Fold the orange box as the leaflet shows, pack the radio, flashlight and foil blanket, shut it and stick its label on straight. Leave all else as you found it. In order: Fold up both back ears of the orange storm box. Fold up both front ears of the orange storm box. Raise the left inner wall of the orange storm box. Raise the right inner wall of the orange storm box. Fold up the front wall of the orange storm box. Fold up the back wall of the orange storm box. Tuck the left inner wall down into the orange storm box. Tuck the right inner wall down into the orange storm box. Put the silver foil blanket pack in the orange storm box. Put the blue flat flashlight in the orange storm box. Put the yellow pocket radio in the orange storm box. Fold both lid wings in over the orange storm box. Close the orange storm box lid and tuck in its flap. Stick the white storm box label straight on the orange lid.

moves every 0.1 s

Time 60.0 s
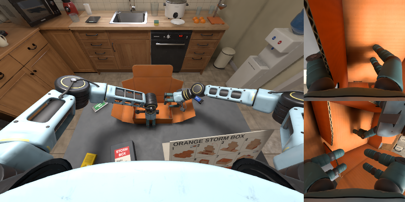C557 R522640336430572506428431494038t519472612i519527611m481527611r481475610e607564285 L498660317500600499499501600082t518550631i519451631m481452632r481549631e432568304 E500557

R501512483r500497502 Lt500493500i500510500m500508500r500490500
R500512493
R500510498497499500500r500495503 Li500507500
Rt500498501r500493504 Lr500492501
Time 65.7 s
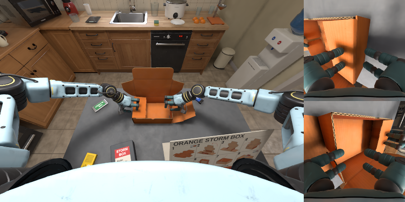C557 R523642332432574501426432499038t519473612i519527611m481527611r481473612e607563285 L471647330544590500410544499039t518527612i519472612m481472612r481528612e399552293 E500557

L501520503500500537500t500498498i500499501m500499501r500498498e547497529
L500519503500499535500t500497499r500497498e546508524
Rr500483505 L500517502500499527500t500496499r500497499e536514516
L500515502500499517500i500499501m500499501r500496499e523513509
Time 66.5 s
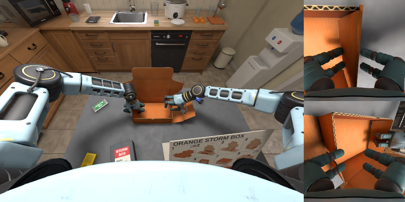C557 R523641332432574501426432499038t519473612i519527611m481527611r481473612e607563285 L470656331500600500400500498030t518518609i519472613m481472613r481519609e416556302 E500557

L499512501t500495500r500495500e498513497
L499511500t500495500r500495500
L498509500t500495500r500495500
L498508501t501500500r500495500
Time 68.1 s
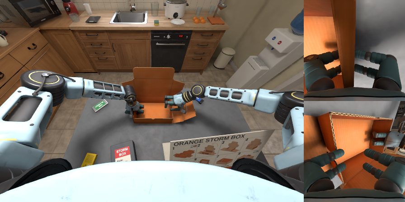C557 R523641332432574501426432499038t519473612i519527611m481527611r481473612e607563285 L470661331500600500400500498008t519506604i519481610m481481610r481505604e416560301 E500557

hold
Lt500496499i500512491
Lr500492497
hold
Lr500493497
Lt500497499
Lm500513490
hold
hold
hold
hold
Rt500491503 Li500512490r500493498
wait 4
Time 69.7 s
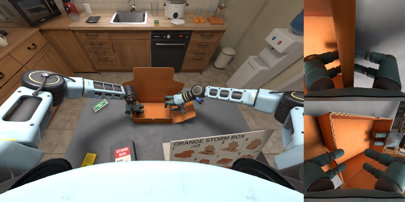C557 R523641332432574501426432499038t519472612i519527611m481527611r481473612e608563285 L470661331500600500400500498007t519505604i519482610m481482610r481505604e417560301 E500557

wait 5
Lt500497500i500513490m500513489r500494499
Rr500482506
hold
hold
L501502500500501508500t500498499i500510491m500510491r500496499
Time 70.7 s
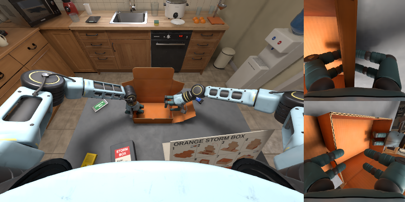C557 R523641332432574501426432499038t519472612i519527611m481527611r481472612e607563285 L470661331500600500400500498007t519506606i519483610m481482609r481505606e417560301 E500557

L499504500500501514500t500499500i500508493m500508493r500497501
L499507501500500514500i500507494m500507494r500498501
L500510500t500500501i500505495m500506495e513508502
Rr500482505 L500513500i500504496m500504496r500498500e506514499
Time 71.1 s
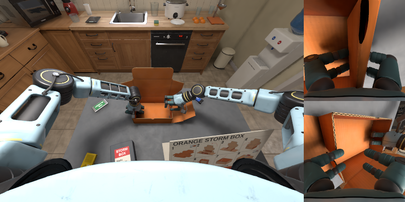C557 R523641332432574501426432499038t519472612i519527611m481527611r481472612e607563286 L468662331486599501401486498007t519507606i519484607m481484607r481506607e422561304 E500557

L500515500i500502498m500503498e502515497
Lt500498498i500501501m500501501r500495495e503514498
Rr500483505 L500514500t500492497i500503497m500503497r500489493
Lr500489494
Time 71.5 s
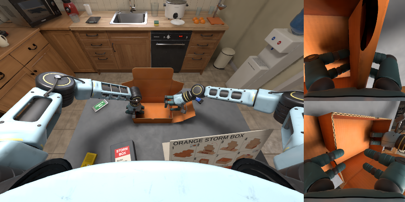C557 R523642332432574501426432499038t519472612i519527611m481527611r481472613e607563286 L468663332485599501401485498005t519506606i519485606m481484606r481506606e422564304 E500557

Li500502497m500503497r500490495
hold
Lm500503498
Rr500484504
hold
L501514500
Rr500485504 L501515500
L501516500
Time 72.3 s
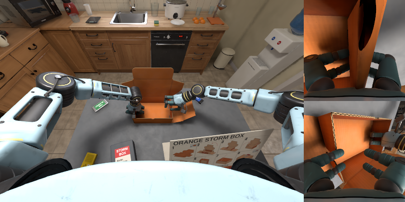C557 R523641333432574501426432499038t519472612i519527611m481527611r481472613e607563286 L468662332484599501401485498005t519505607i519484606m481484606r481505607e422564304 E500557

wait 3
Rr500486504
Rt500492503
Rr500486503
hold
hold
Rr500487503
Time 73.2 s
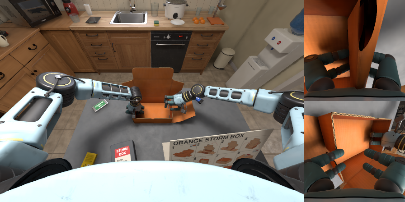C557 R523641333432573501427432499038t519472612i519527611m481527611r481472612e607563286 L468662332484599501401484498005t519505607i519484606m481484606r481505607e422564304 E500557

L501517500
hold
hold
hold
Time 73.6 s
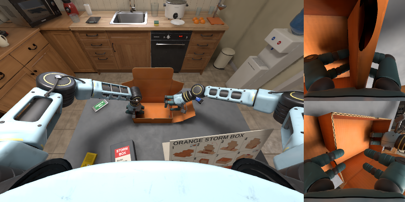C557 R523641333432573501427432499038t519472612i519527611m481527611r481472612e607563286 L468663332484599501401484498005t519505607i519484606m481484606r481505607e422564304 E500557

hold
hold
Rr500488503
L501511500t500492495i500507495m500507495r500488491
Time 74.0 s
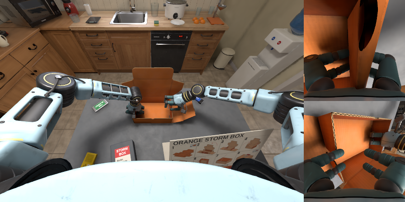C557 R523641333432573501427432499038t519472612i519527611m481527611r481472612e607563286 L468663332484599501401484498005t519505606i519484606m481484606r481505607e422564304 E500557

L501501500t500491494i500509493m500509493r500487489
Rr500488503 L502496500r500486489
L502496500
Rt500491503 Lm500510493
